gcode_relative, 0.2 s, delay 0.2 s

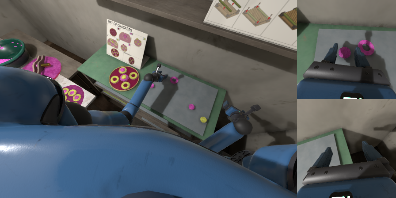R 442 -460 160, 73 -34 -59, -43 -91 0, 94. L 663 33 67, 73 -38 -56, -47 -88 0, 53. Camera 89 15 772, 41 11 -91, 25 -97 0

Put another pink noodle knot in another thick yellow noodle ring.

T2 G91 G1 X5.7 Y-2.6 Z-12.6
